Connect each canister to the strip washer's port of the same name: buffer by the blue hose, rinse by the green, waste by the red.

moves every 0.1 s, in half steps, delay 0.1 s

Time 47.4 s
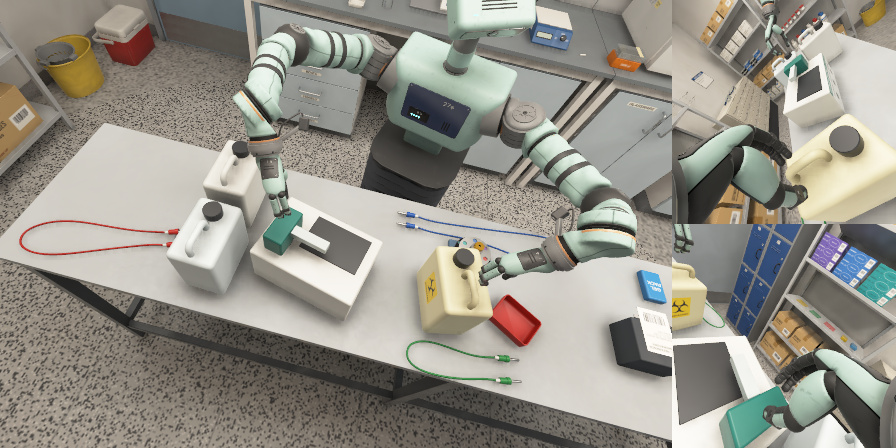C558 R483649352521598501505500400028t512519604i520560605m505560605e479618447 L594652315501600498598499521035t513485604i520438605m505438605e665642360

L536508470496464500500t500495500m500502500
L534510470496464500500t501480495i499509498m500509497
L534510470496464500500t500498500i500501500m500501500
L534510470496464498500t500504501i501498501
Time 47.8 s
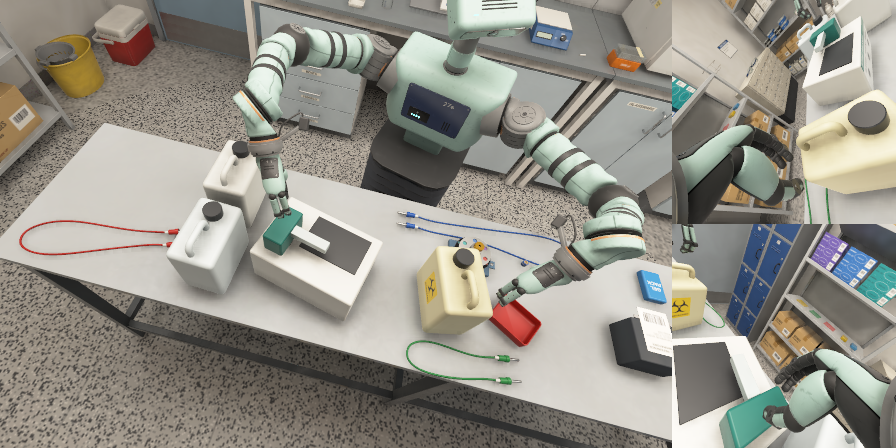C558 R483649352521598501505500400028t512519604i520560605m505560605e479618447 L601655308502600496588500547016t513473603i519444604m505444604e671642363

L534510470496466498500m500496502
L534508470498466498500i500498500
L534508470498464498500
L534510470496464498500
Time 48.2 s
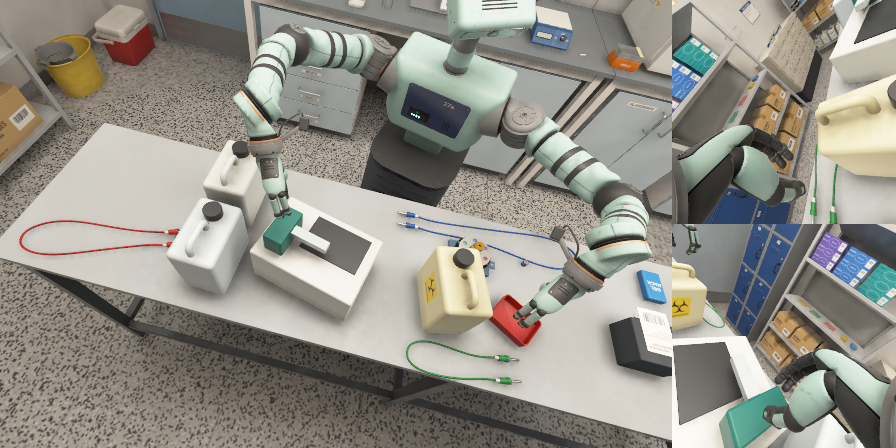C558 R483649352521598501505500400028t512519604i520560605m505560605e479618447 L609658300505600496572499569028t513481605i520441605m505441605e674642364

L533514472496464498500
L531520473496466498500
L527538475496466498500
L522558480498466498500
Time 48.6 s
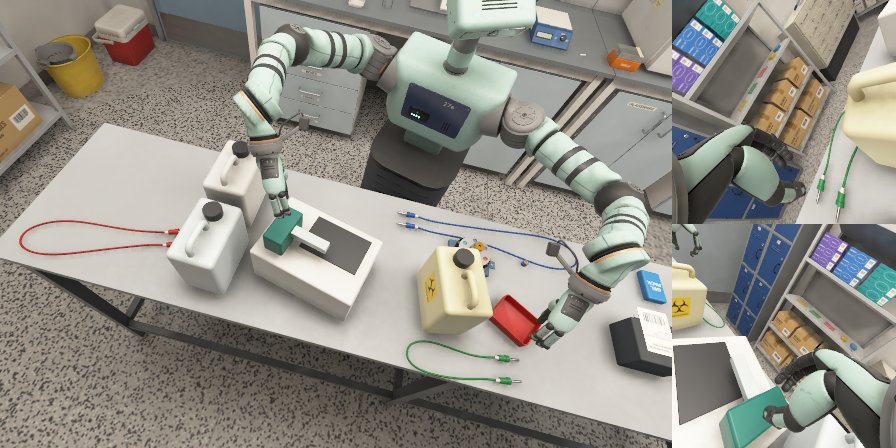C558 R483649352521598501505500400028t512519604i520560605m505560605e479618447 L617663293508600495551500586028t513481605i520441605m505441605e675642365

L518576486498468496500
L513590489498470496500
L511594491498474498500
L509588495498478498500
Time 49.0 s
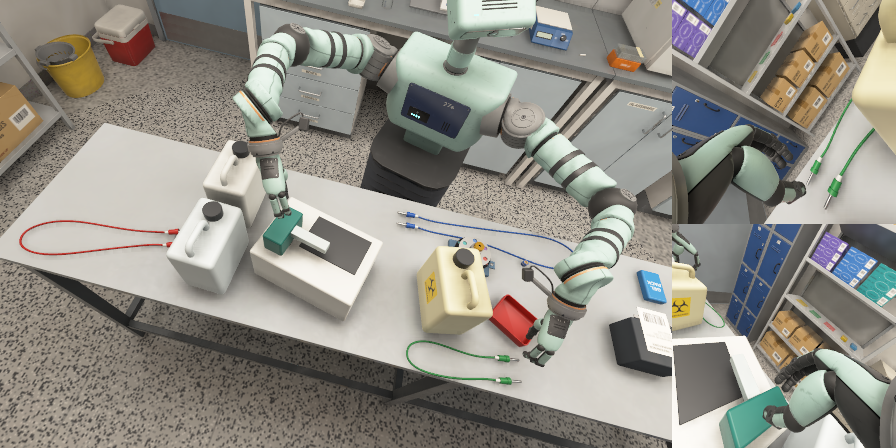C558 R483649352521598501505500400028t512519604i520560605m505560605e479618447 L620682289511599497528500596028t513481605i520441605m505441605e676647365

L506576499498486498500
L502562500500494500500
L500542502500496500500
L500522504
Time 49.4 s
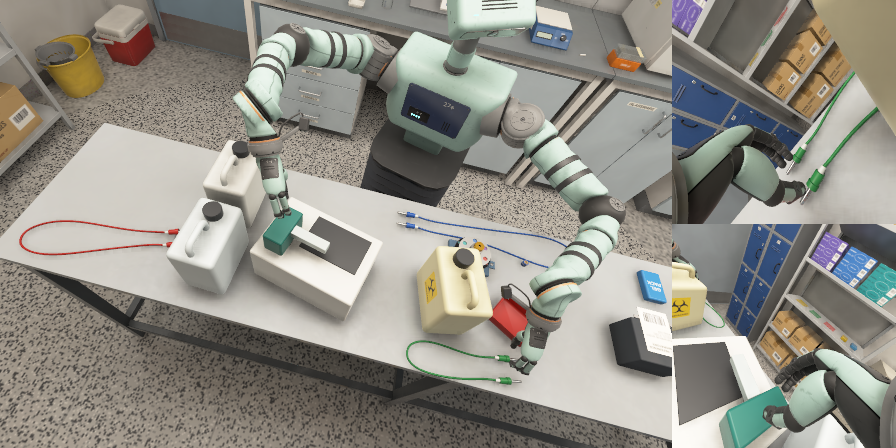C558 R483649352521598501505500400028t512519604i520560605m505560605e479618447 L622699288512599498519500598028t513481605i520441605m505441605e675654365

L500506502
hold
L500496504
hold
L500498502
L500506502500502500500
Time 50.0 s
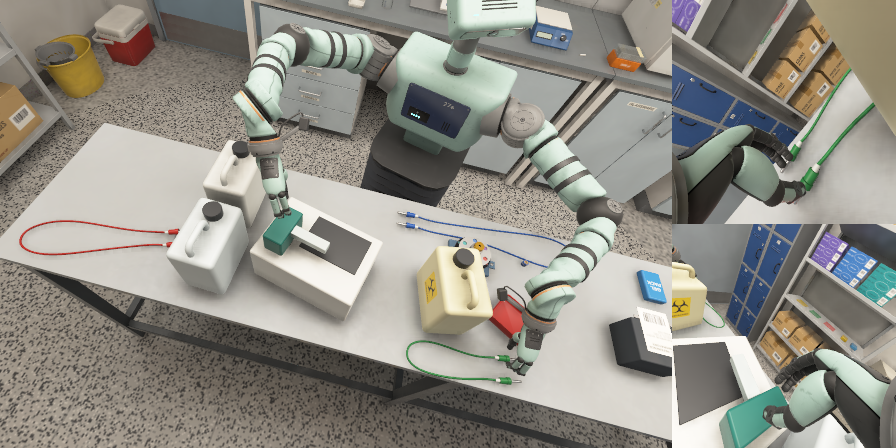C558 R483649352521598501505500400028t512519604i520560605m505560605e479618447 L622701288512599498519500598028t513481605i520441605m505441605e675656365

L500516504500504500500
L500522504500506500500
L500526504
L500524504
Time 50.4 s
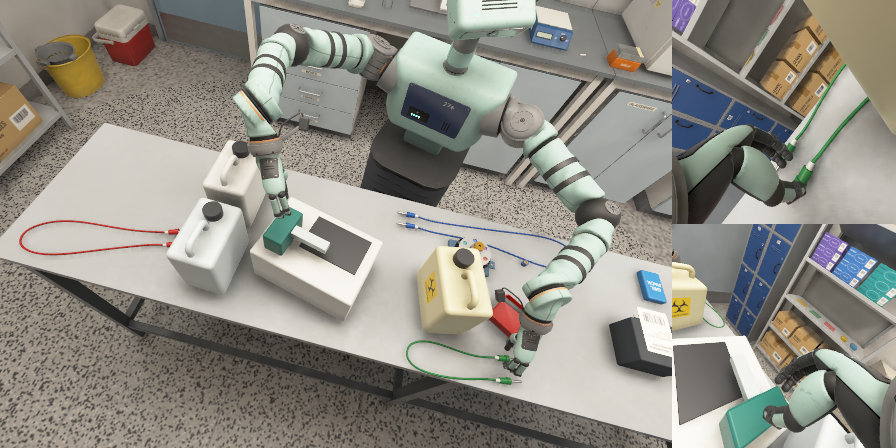C558 R483649352521598501505500400028t512519604i520560605m505560605e479618447 L622705288512599498521500598028t513481605i520441605m505441605e675658365

L500520504498502500500
L500514504
L500508504
hold
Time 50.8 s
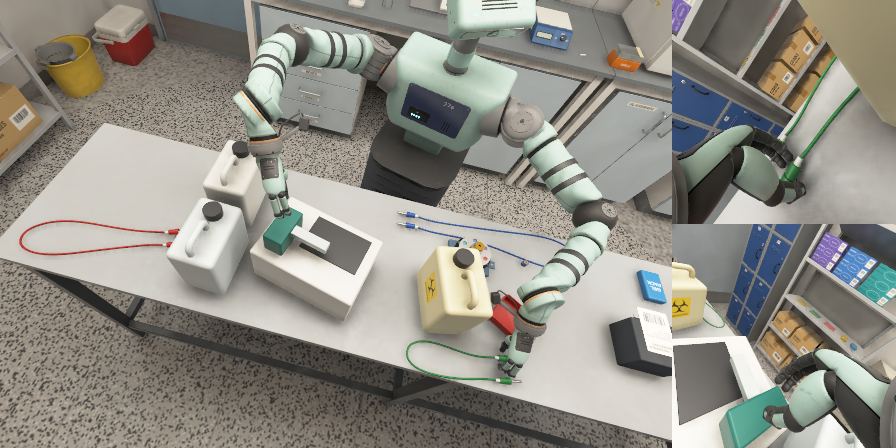C558 R483649352521598501505500400028t512519604i520560605m505560605e479618447 L621710288512599497523500597028t513481605i520441605m505441605e675660365

hold
Lt500495500i501502500m500503500
Lt500493500i500504500m500505500
Lm500505500
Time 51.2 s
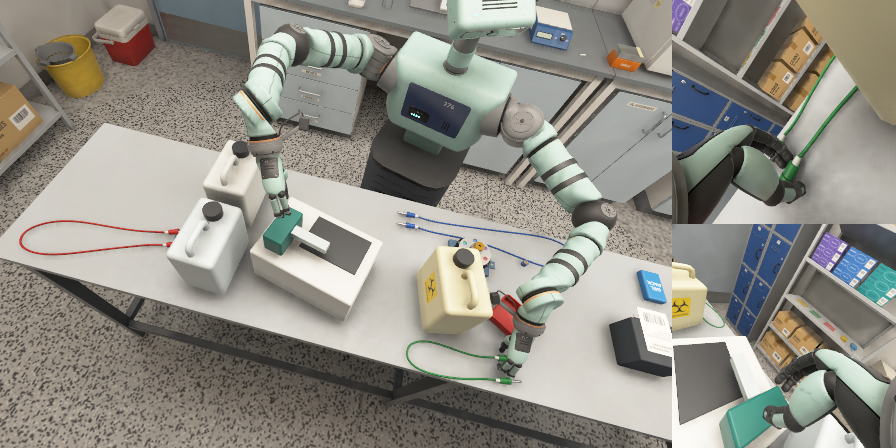C558 R483649352521598501505500400028t512519604i520560605m505560605e479618447 L621710288512599497523501597026t513480605i520441605m505442605e675660365

Lt500494500i500504500m500505500
L502500502t500494500i500505500m500505500
Lt500494500m500506500
Lt500494500i500505500m500506500
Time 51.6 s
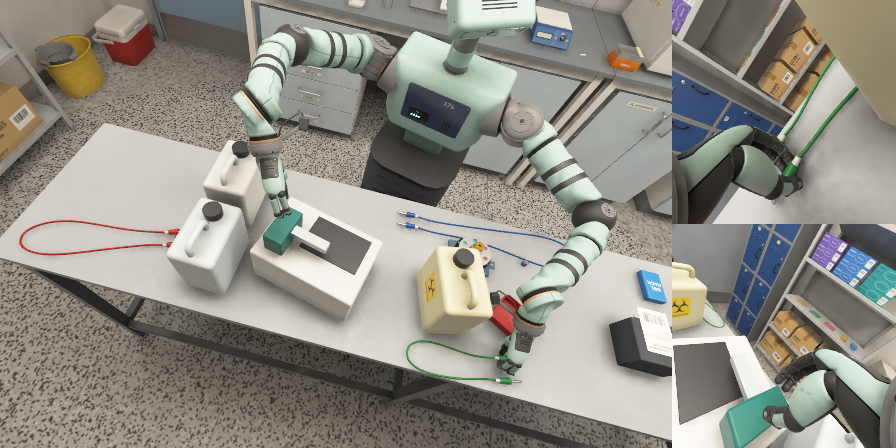C558 R483649352521598501505500400028t512519604i520560605m505560605e479618447 L621710288512599497523501597014t513474605i520446605m505448606e675660365

Lt500499499i500505500m500500499
Lt500493497i500502499m500503498
Lt501485495i499505498m500507496
Lt502478492i499507497m499510496
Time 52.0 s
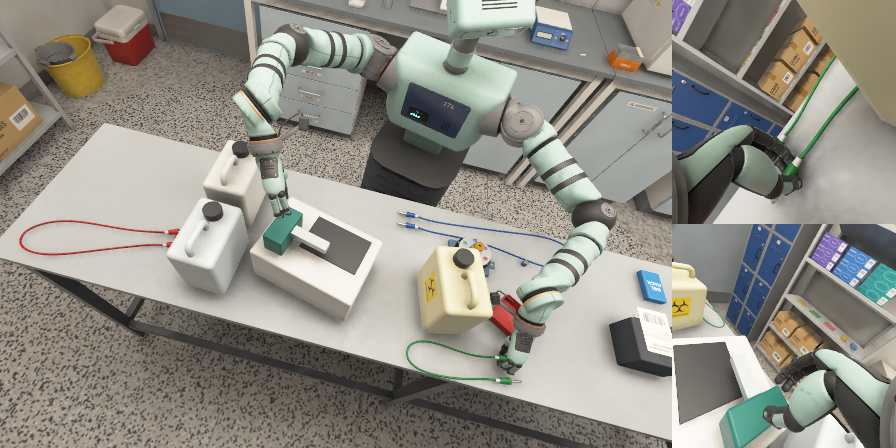C558 R483649352521598501505500400028t512519604i520560605m505560605e479618447 L621710288512599497523501597012t512473605i520448605m505449606e675660365

Li498508497m499511495
L502498504
L502490502
L500480502
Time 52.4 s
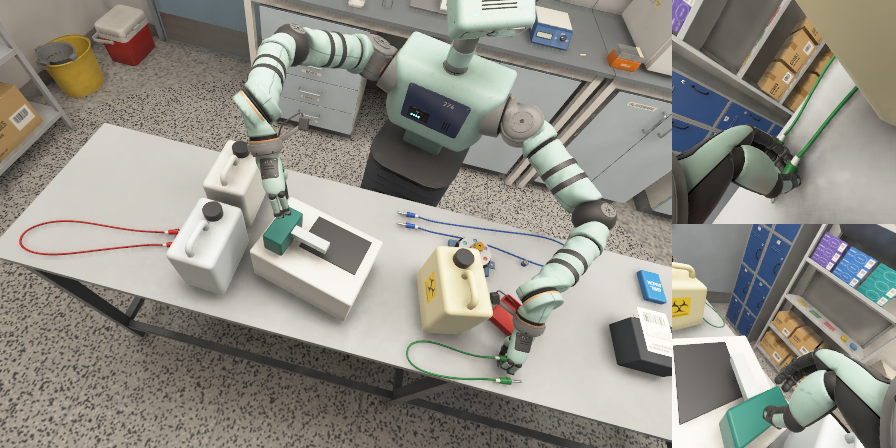C558 R483649352521598501505500400028t512519604i520560605m505560605e479618447 L622710289512599497523501597010t513471605i519448605m505449605e675660365

L500464502
L498448500
L493434489
L490426479
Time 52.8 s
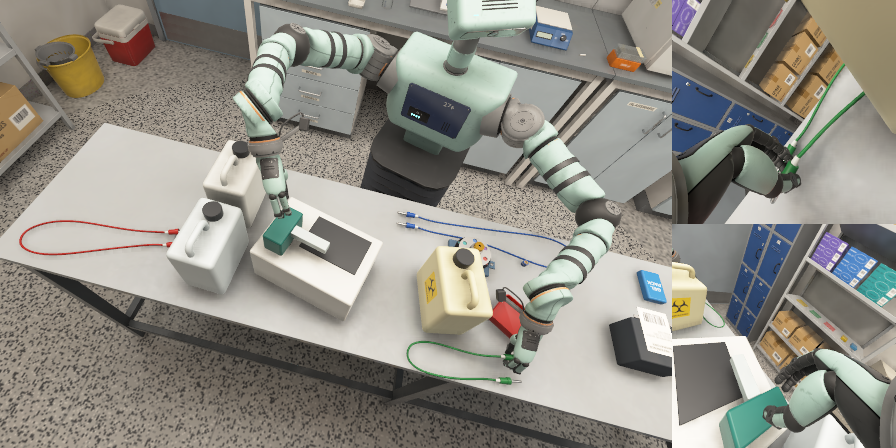C558 R483649352521598501505500400028t512519604i520560605m505560605e479618447 L621702288512599497523500597010t513471605i519448605m505449605e675657365

L486422468
L484424464
L487440472
L492460485
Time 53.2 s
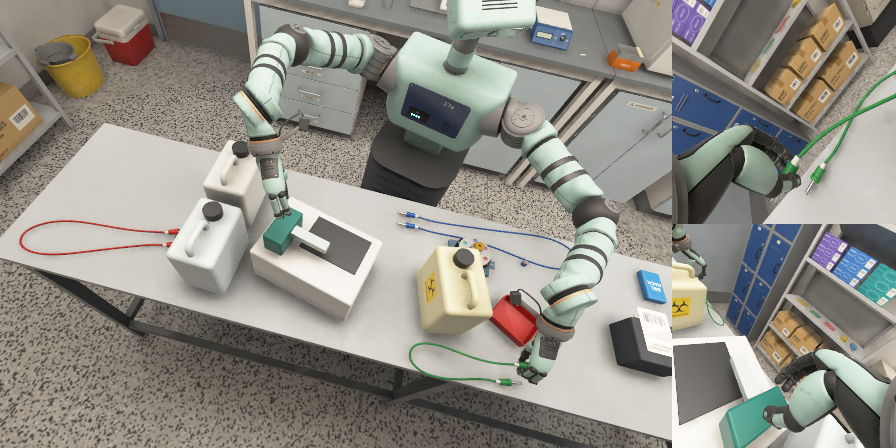C558 R483649351521598501505500400028t512519604i520560605m505560605e479618447 L618686280512599497523500597010t513471605i519448605m505449605e668652361

L497480494
L500492500
hold
hold
R498510502 L487472509500508504500
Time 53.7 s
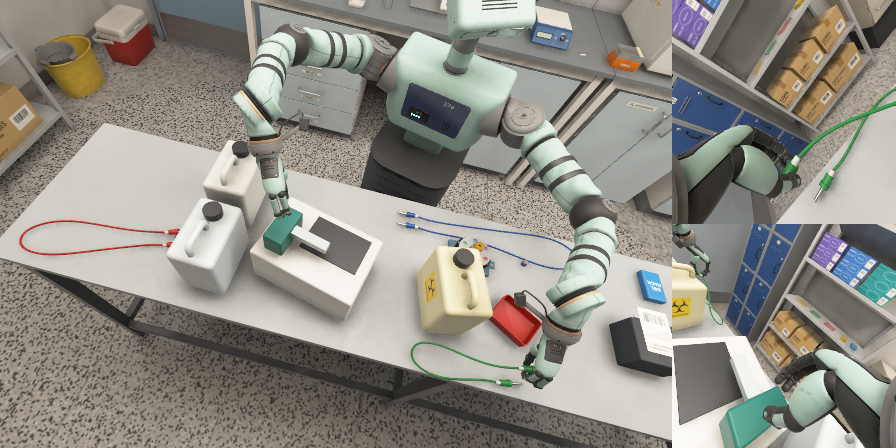C558 R483649352521598501505500400028t512519604i520560605m505560605e479618447 L618683278512599497523500597010t513471605i519448605m505449605e664651360

R496522500e495526487 L472446513497516506500
R496524500 L460426518497522506500
R496524500 L451414521497528508500
R498518502 L447410522495532509500
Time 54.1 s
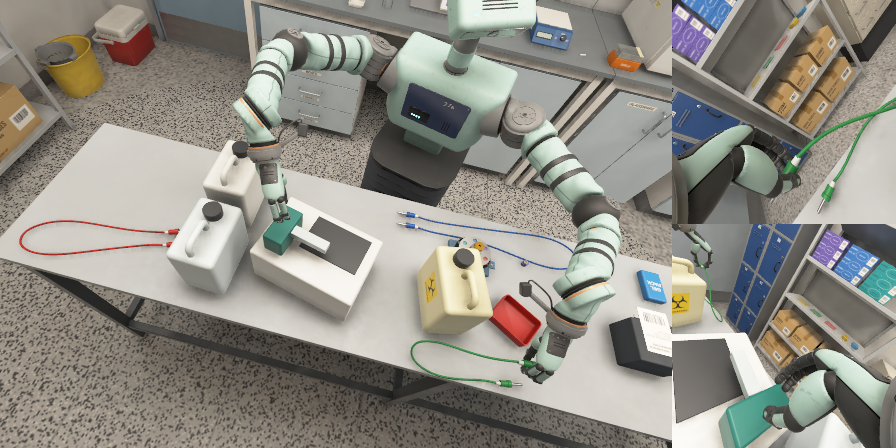C558 R482653351521598501505500400028t512519604i520560605m505560605e478621446 L612673280508600495533502594010t513471605i519448605m505449605e663648360

R500510502 L443412524495532511500
L433422524493532511500
L422432527493530511500
R500498504 L416442529491530511500
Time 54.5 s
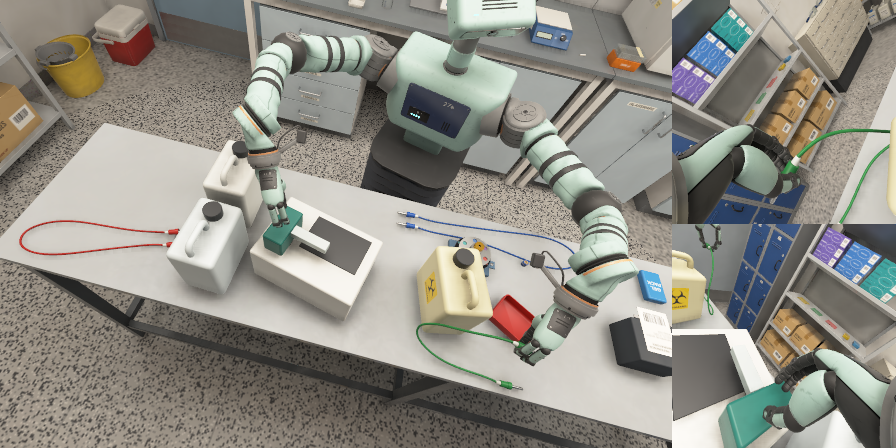C558 R482656350521598501505500400028t512519604i520560605m505560605e478623446 L598655284499599489555510583010t513471605i519448605m505449605e658642358

L410446530491532511500
L410450532490532513500
L410450532490532513500
L414448534488532513500
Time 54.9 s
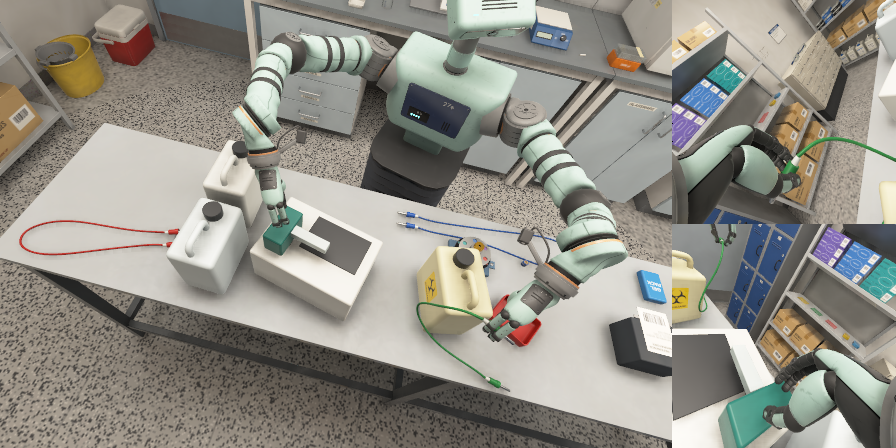C558 R482656350521598501505500400028t512519604i520560605m505560605e478623446 L578643290487598484572520567010t513471605i519448605m505449605e648640357

L423448541488530513500
L439450555488530513500
L458448570484532512500e498496500
L476448584484532512500
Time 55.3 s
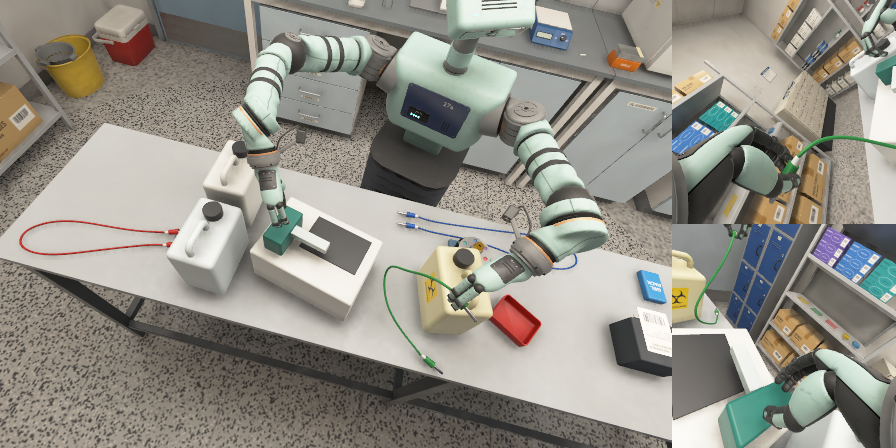C558 R482656350521598501505500400028t512519604i520560605m505560605e478623446 L561632299474595481583532546010t513471605i519448605m505449605e639638356

L487446593484532512500
L491446596484532512500t501481492i500508497
L491448598484530512500
L489450597485530510500
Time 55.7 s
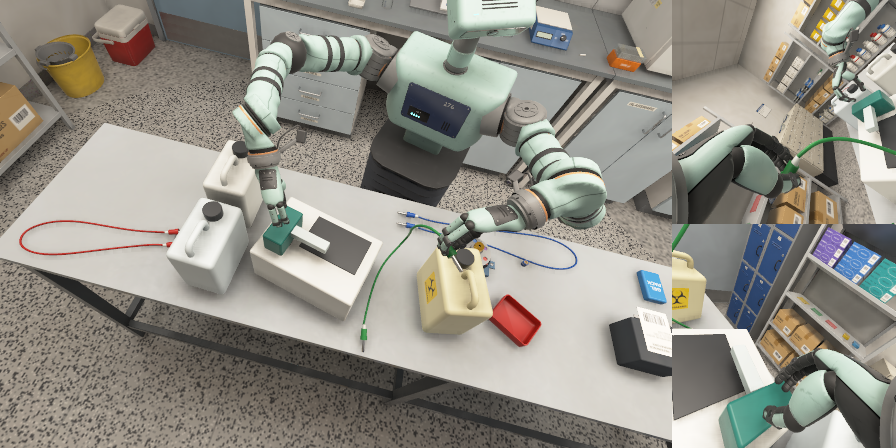C558 R482656351521598501505500400028t512519604i520560605m505560605e478623446 L556620319461589477588544520010t513471605i519448605m505449605e644638356

L487454597485530508500
L480460600487528505500
L474464602488526503500
L470470601488524501500
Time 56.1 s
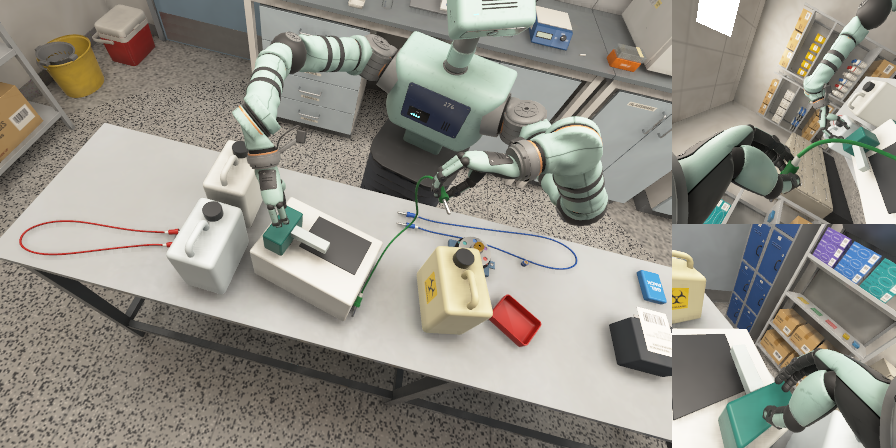C558 R482656350521598501505500400028t512519604i520560605m505560605e478623446 L552611340450583476586550495010t512471604i520448605m505449605e645637357

L466474601488522497500
L464476603488520497500
L464476603488520497500
L466476603488522497500
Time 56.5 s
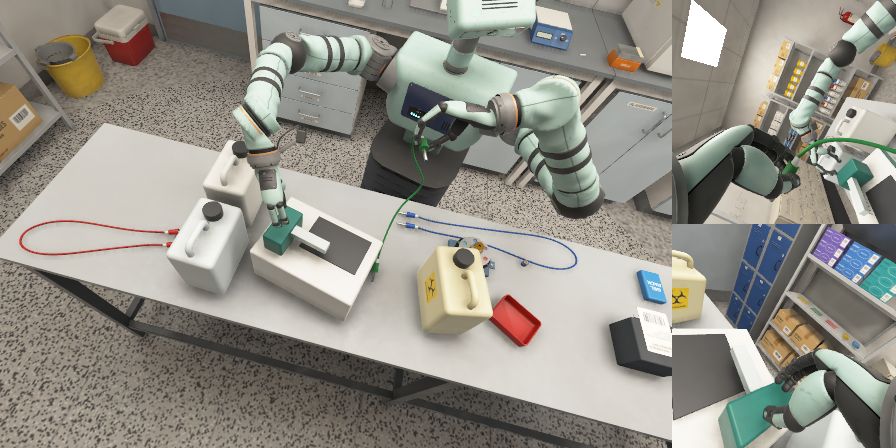C558 R482656350521598501505500400028t512519604i520560605m505560605e478623446 L544605362447582476584548476010t512471604i520448605m505449605e638631357

L466474601488522497500
L466474601488522497500
L466476601488520497500
L466476601488520497500
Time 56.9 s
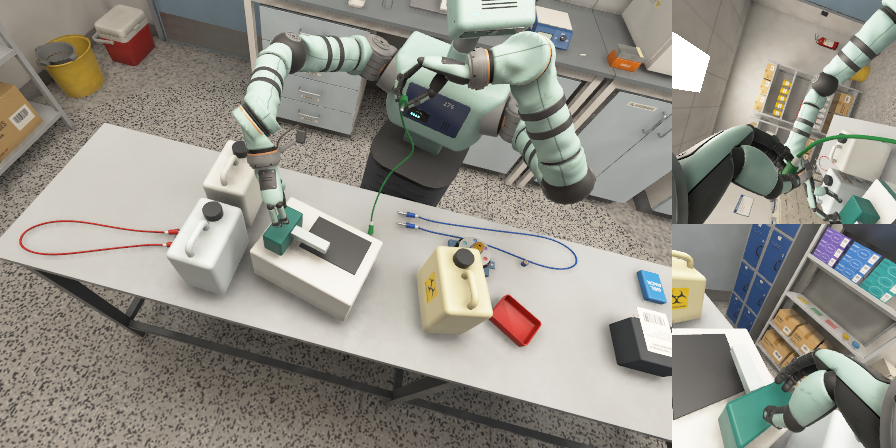C558 R482656351521598501505500400028t512519604i520560605m505560605e478623446 L536600385446581477580542458010t512471604i520448605m505449605e627622361

L467480597488520497500
L469498581491518495500
L471520557495514493500
L475552527499508492500
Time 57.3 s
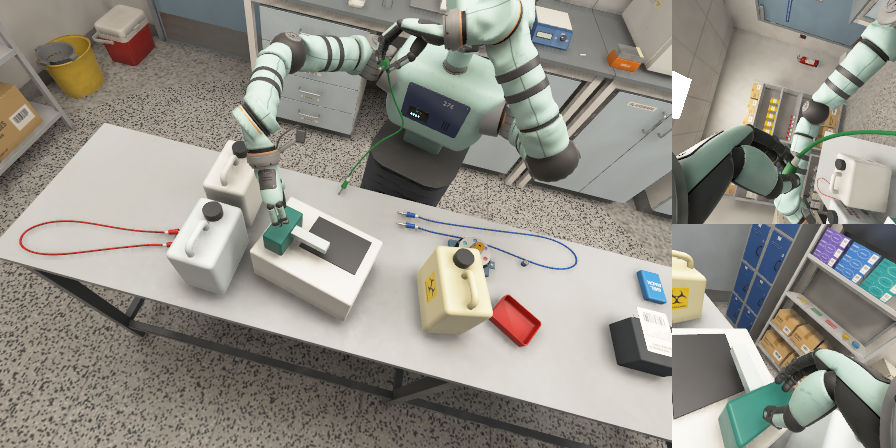C558 R482656351521598501505500400028t512519604i520560605m505560605e478623446 L528597405446581478575534443010t512471604i520448605m505449605e614614367

L478578501501502488500e479544490
L479594488502498486500e482558486
L482598484502498486500
L482600486504498484500
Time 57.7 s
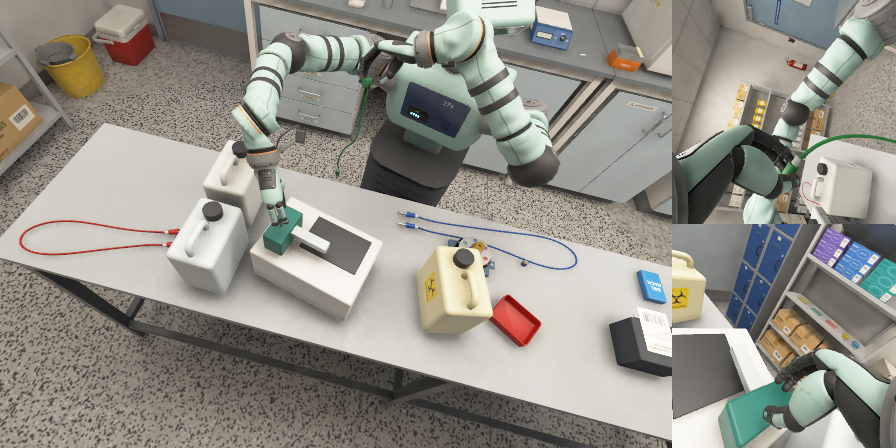C558 R482656351521598501505500400028t512519604i520560605m505560605e478623446 L522614407453586479576528441010t512471604i520448605m505449605e609622366

L480600486504498484500t503481493
L480600486502498484500
L480600484502498484500
L480598484504498484500
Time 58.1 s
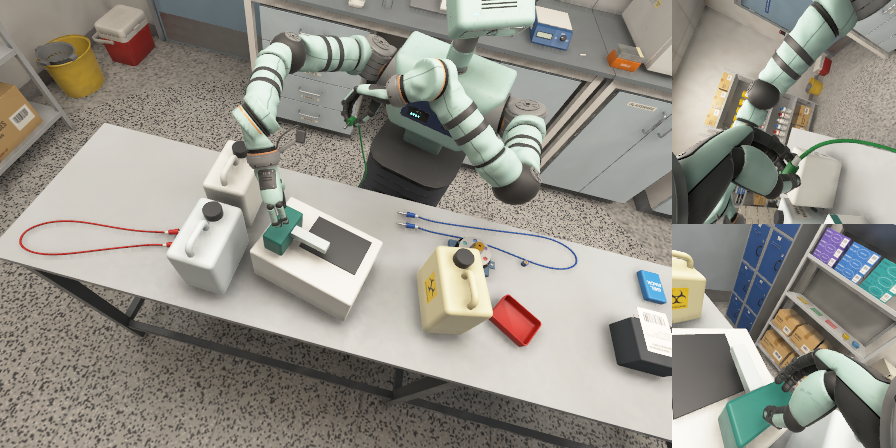C558 R482656351521598501505500400028t512519604i520560605m505560605e478623446 L517637404464591480580519443010t513471604i520448605m505449605e607634364

L480598484504498486500
L480600484502498486500
L480600484502498484500
L480598486502498484500
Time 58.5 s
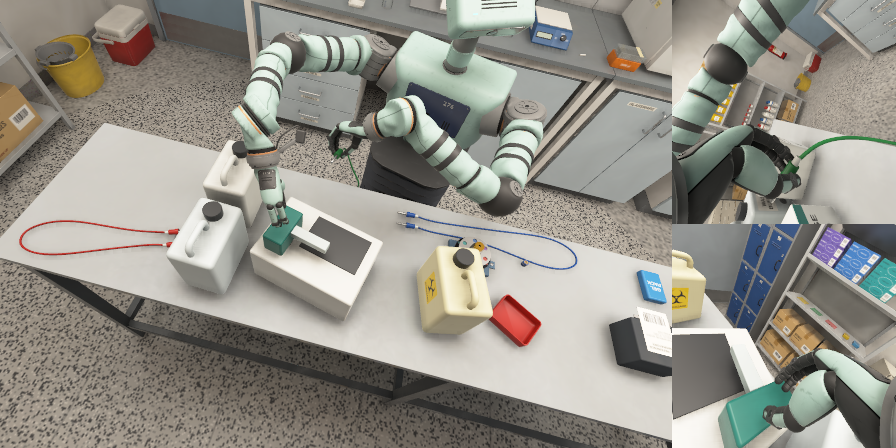C558 R482656351521598501505500400028t512519604i520560605m505560605e478623446 L512661400475595482582511444010t513471604i520448605m505449605e604646364

L480598486502498486500
L480596484501498488500e482558516
L484590482501498490500e484556518
L488578481501498492500
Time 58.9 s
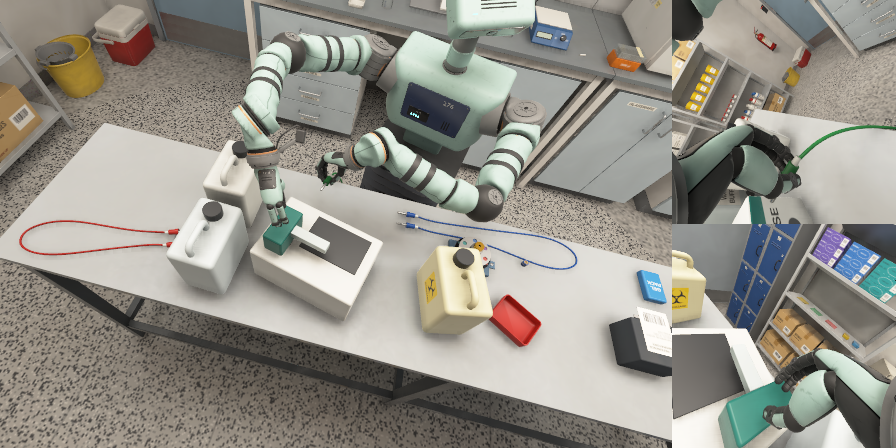C558 R482656351521598501505500400028t512519604i520560605m505560605e478623446 L507684396486598484584503445010t513471604i520448605m505449605e600657367

L490564483
L495542489500500500500
L499522494
L500508496
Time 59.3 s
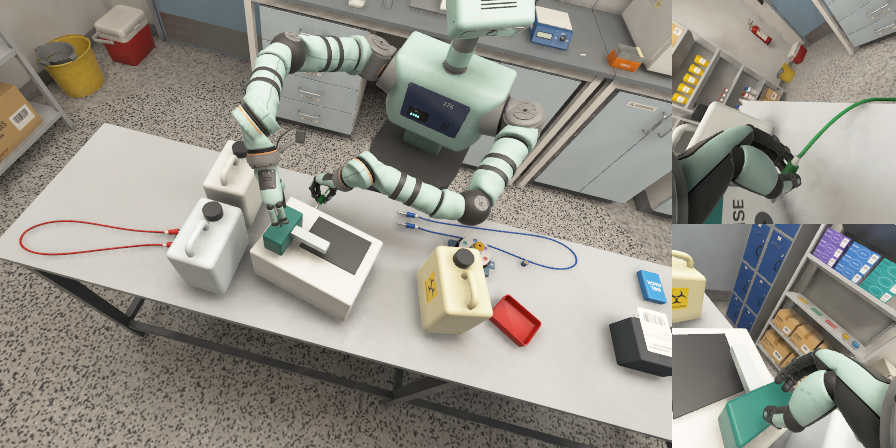C558 R482656351521598501505500400028t512519604i520560605m505560605e478623446 L505699392490598484584500446010t513471604i520448605m505449605e598666370

hold
hold
hold
hold
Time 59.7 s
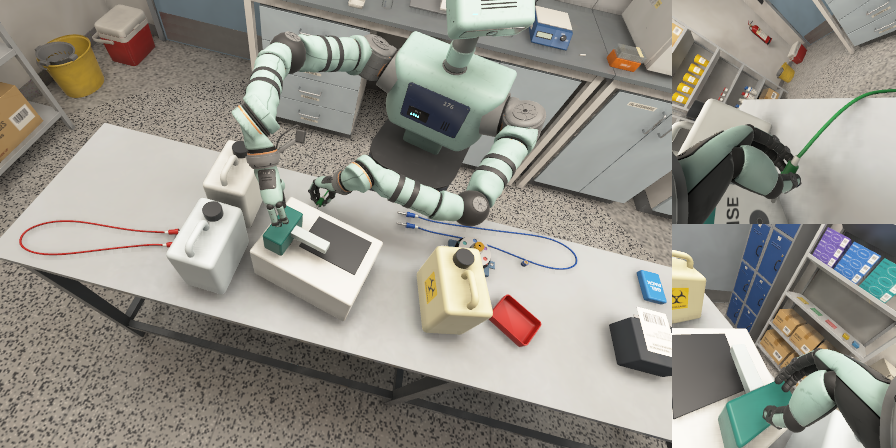C558 R482656351521598501505500400028t512519604i520560605m505560605e478623446 L504700392490598484584500446010t513471604i520448605m505449605e598666371

L506496501
L506496499
hold
hold
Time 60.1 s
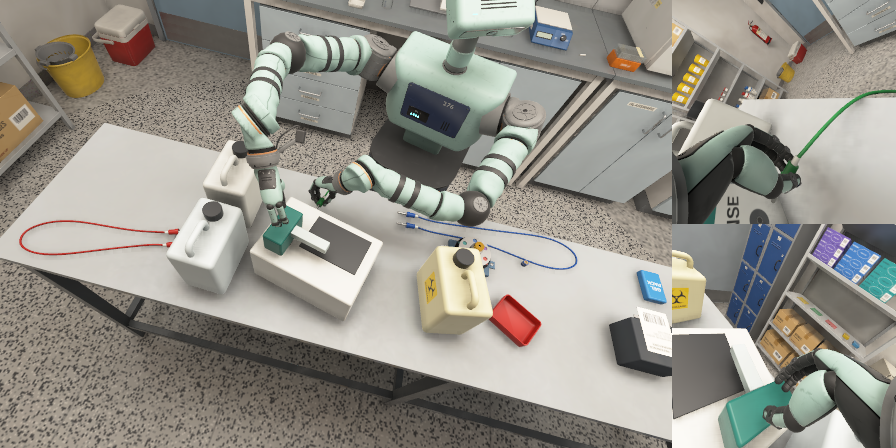C558 R482656351521598501505500400028t512519604i520560605m505560605e478623446 L505700391490598484584500446010t513471604i520448605m505449605e599666370

hold
hold
hold
hold
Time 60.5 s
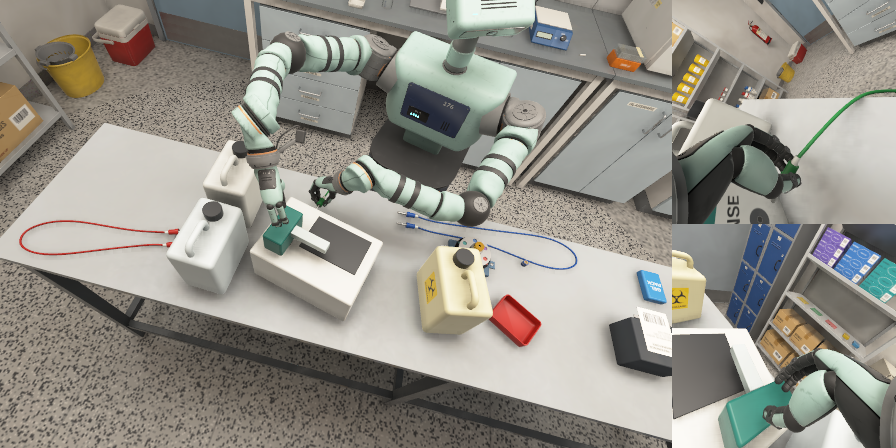C558 R482656351521598501505500400028t512519604i520560605m505560605e478623446 L505700391490598484584500446010t513471604i520448605m505449605e599666370

hold
hold
hold
hold
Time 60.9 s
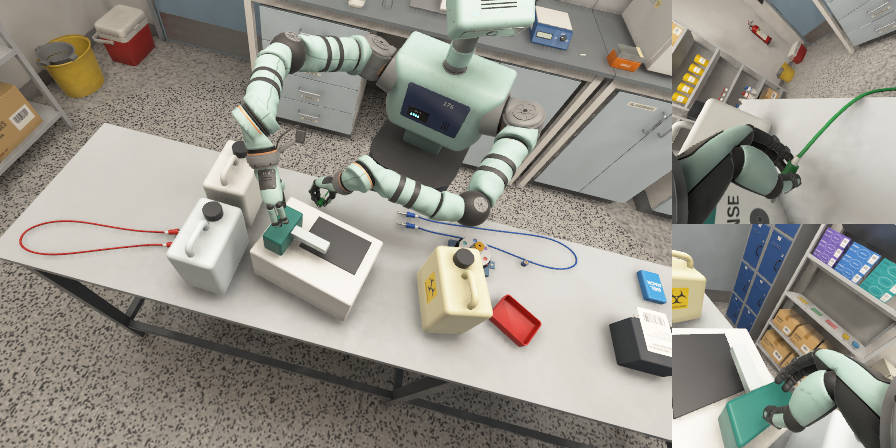C558 R482656351521598501505500400028t512519604i520560605m505560605e478623446 L505700391490598484584500446010t513471604i520448605m505449605e599666370

hold
hold
hold
hold
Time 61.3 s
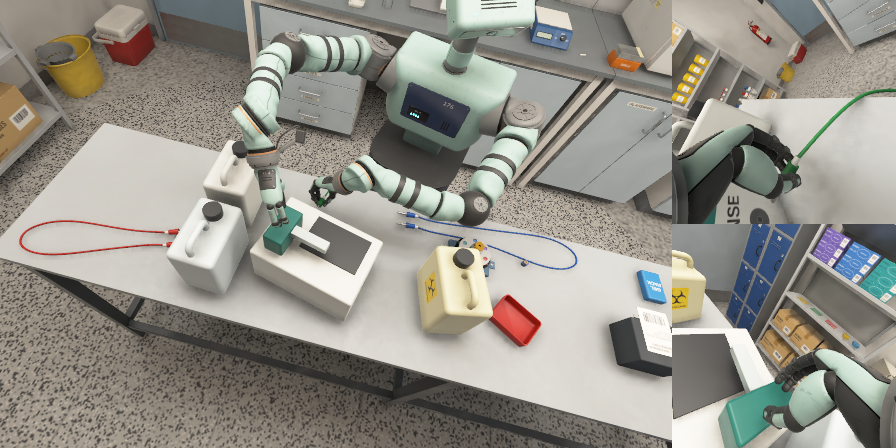C558 R482656351521598501505500400028t512519604i520560605m505560605e478623446 L505700391490598484584500446010t513471604i520448605m505449605e599666370

hold
hold
hold
hold
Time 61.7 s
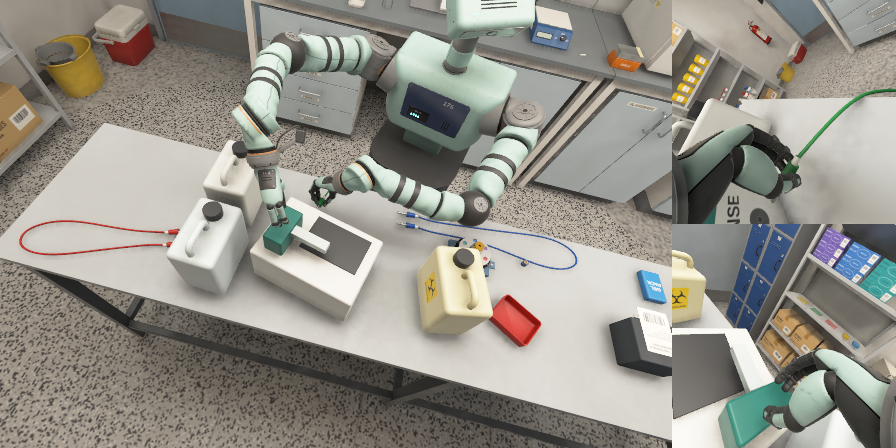C558 R482656351521598501505500400028t512519604i520560605m505560605e478623446 L505700391490598484584500446010t513471604i520448605m505449605e599666370

hold
hold
hold
hold
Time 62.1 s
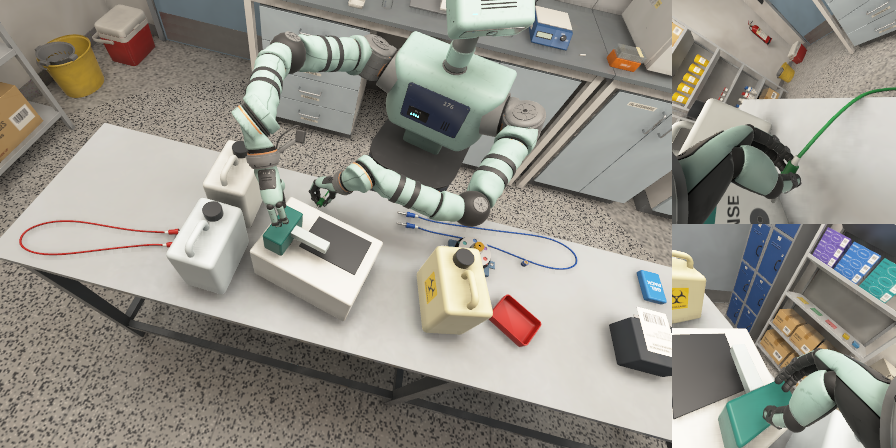C558 R482656351521598501505500400028t512519604i520560605m505560605e478623446 L505700391490598484584500446010t513471604i520448605m505449605e599666370

hold
hold
hold
hold
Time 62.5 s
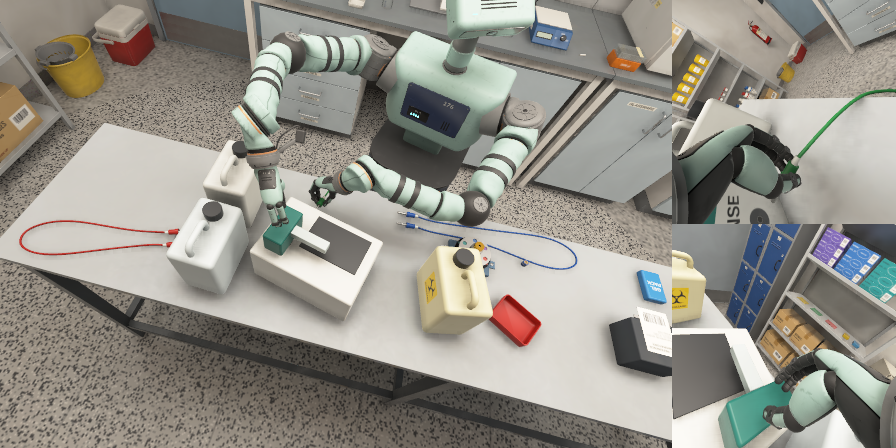C558 R482656351521598501505500400028t512519604i520560605m505560605e478623446 L505700391490598484584500446010t513471604i520448605m505449605e599666370

hold
hold
hold
hold
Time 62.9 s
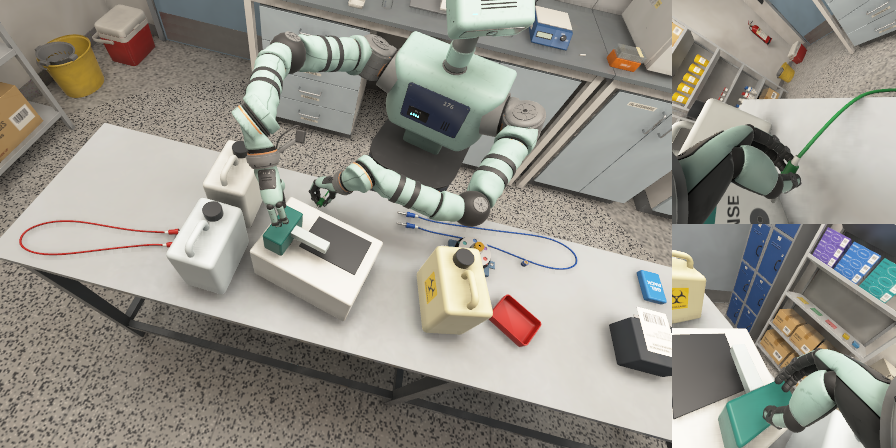C558 R482656351521598501505500400028t512519604i520560605m505560605e478623446 L505700391490598484584500446010t513471604i520448605m505449605e599666370

hold
hold
hold
hold
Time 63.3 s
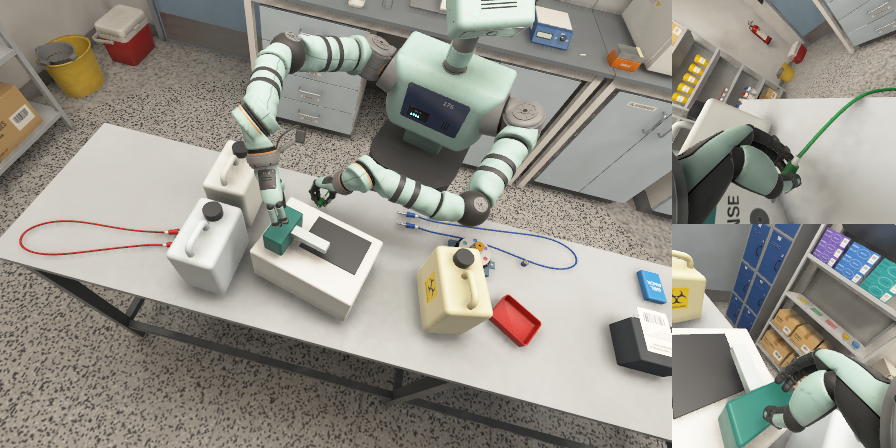C558 R482656351521598501505500400028t512519604i520560605m505560605e478623446 L505700391490598484584500446010t513471604i520448605m505449605e599666370

Lt501481493i498509497
hold
hold
hold
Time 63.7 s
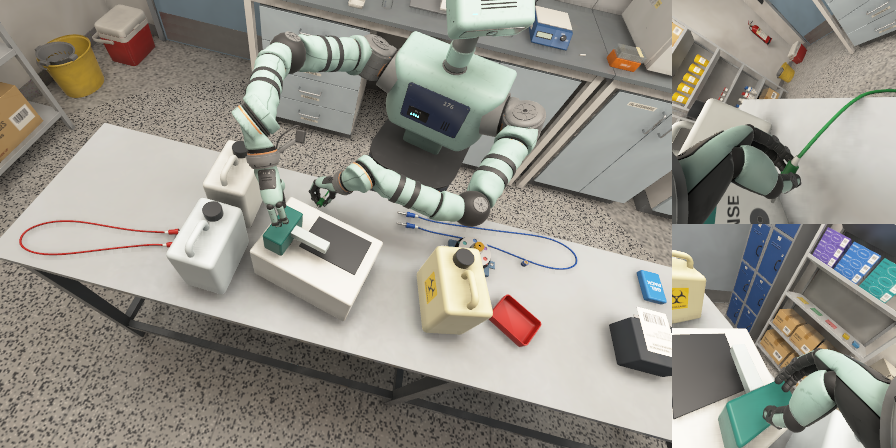C558 R482656351521598501505500400028t512519604i520560605m505560605e478623446 L505700391490598484584500446010t513471604i520448605m505449605e599666370

hold
hold
hold
hold
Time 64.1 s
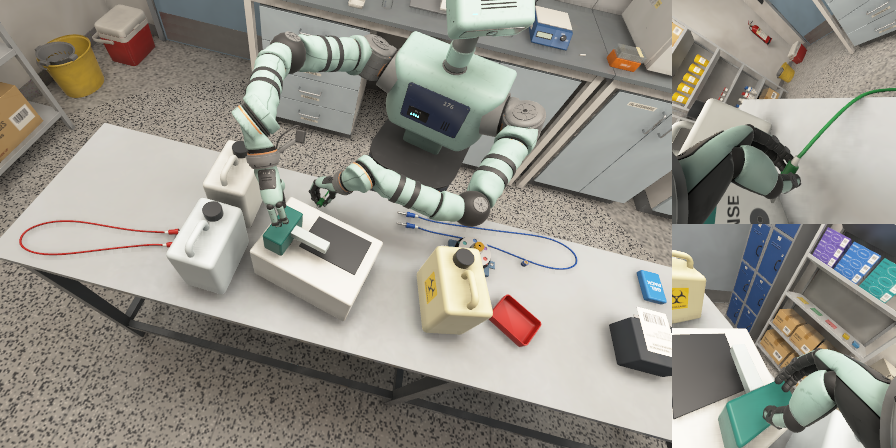C558 R482656351521598501505500400028t512519604i520560605m505560605e478623446 L505700391490598484584500446010t513471604i520448605m505449605e599666370

hold
hold
hold
hold
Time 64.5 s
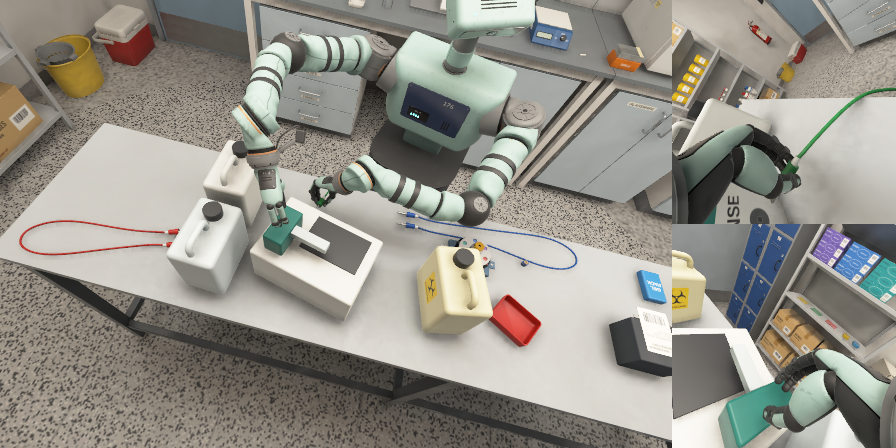C558 R482656351521598501505500400028t512519604i520560605m505560605e478623446 L505700391490598484584500446010t513471604i520448605m505449605e599666370

hold
hold
hold
hold
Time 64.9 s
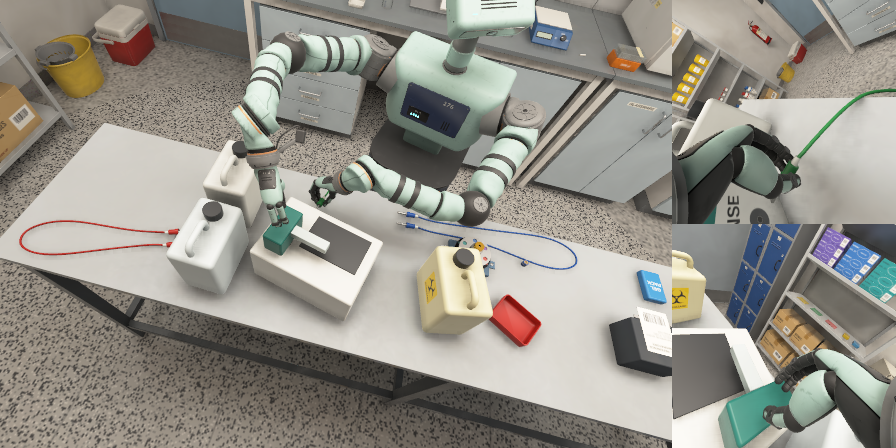C558 R482656351521598501505500400028t512519604i520560605m505560605e478623446 L505700391490598484584500446010t513471604i520448605m505449605e599666370

hold
hold
hold
hold
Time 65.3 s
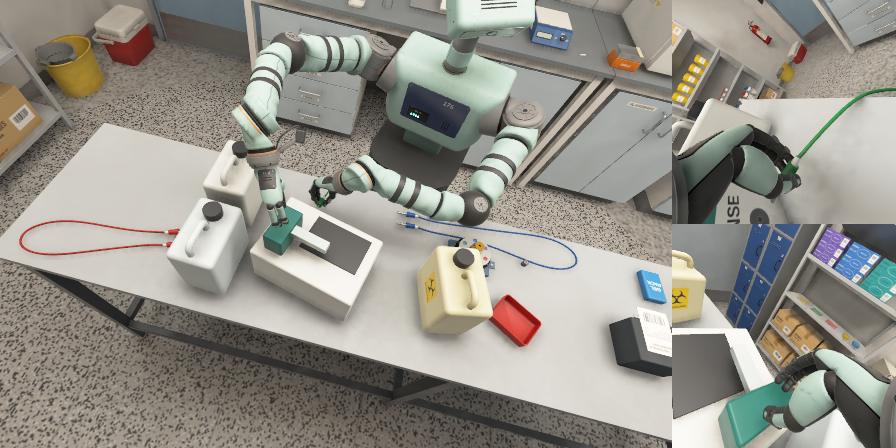C558 R482656351521598501505500400028t512519604i520560605m505560605e478623446 L505700391490598484584500446010t513471604i520448605m505449605e599666370

hold
hold
hold
hold
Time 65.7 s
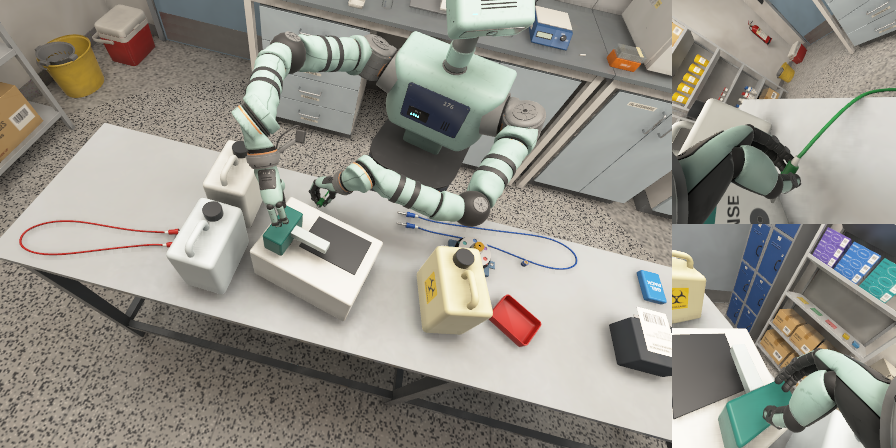C558 R482656351521598501505500400028t512519604i520560605m505560605e478623446 L505700391490598484584500446010t513471604i520448605m505449605e599666370

hold
hold
hold
hold
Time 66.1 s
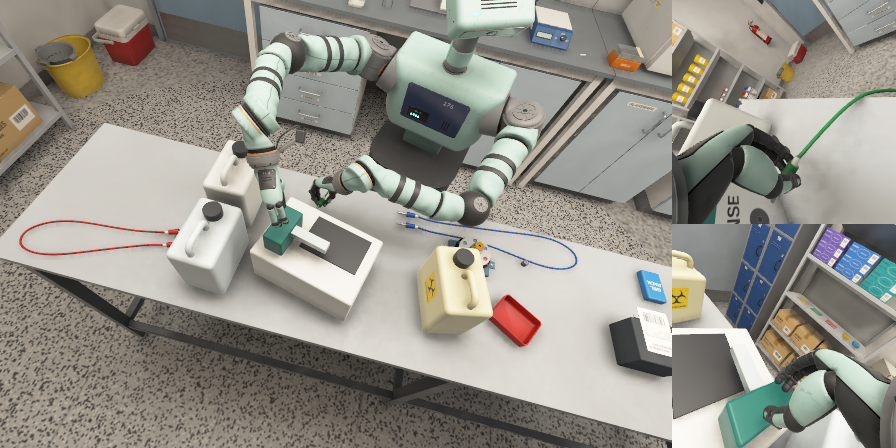C558 R482656351521598501505500400028t512519604i520560605m505560605e478623446 L505700391490598484584500446010t513471604i520448605m505449605e598666370

hold
hold
hold
hold
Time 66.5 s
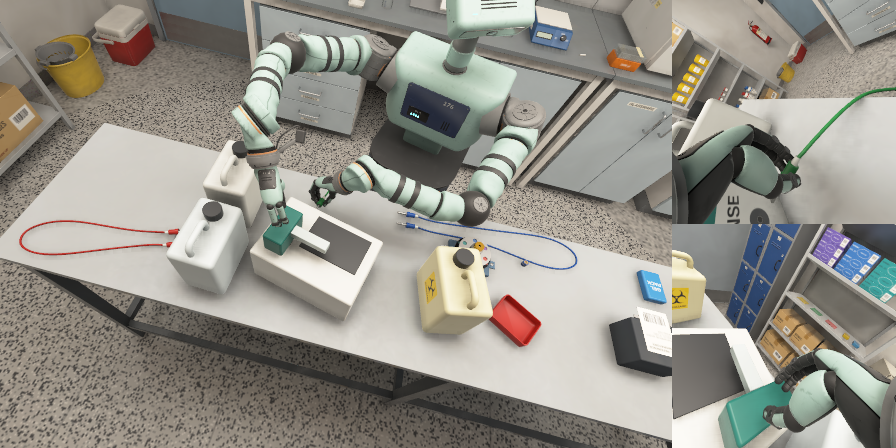C558 R482656351521598501505500400028t512519604i520560605m505560605e478623446 L505700391490598484584500446010t513471604i520448605m505449605e599666370

hold
hold
hold
hold
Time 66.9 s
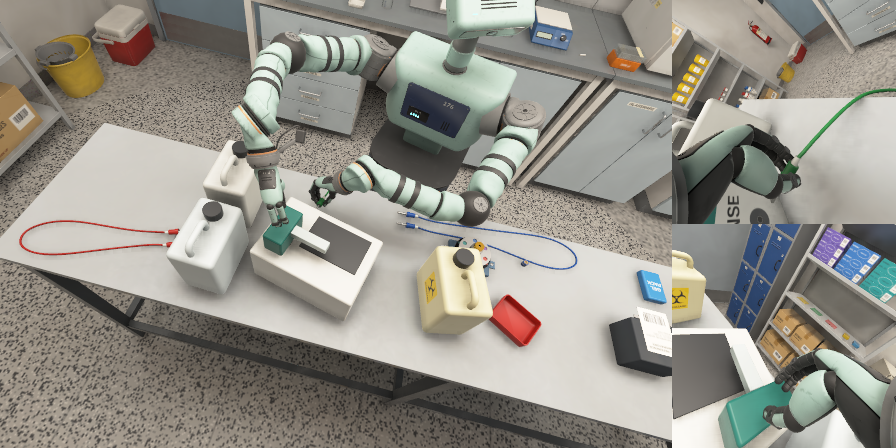C558 R482656351521598501505500400028t512519604i520560605m505560605e478623446 L505700391490598484584500446010t513471604i520448605m505449605e599666370

hold
hold
hold
hold
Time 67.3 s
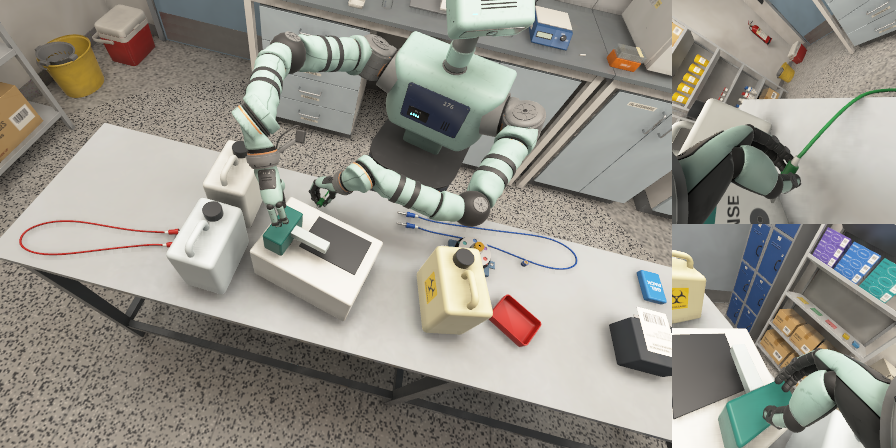C558 R482656351521598501505500400028t512519604i520560605m505560605e478623446 L505700391490598484584500446010t513471604i520448605m505449605e599666370

hold
hold
hold
hold
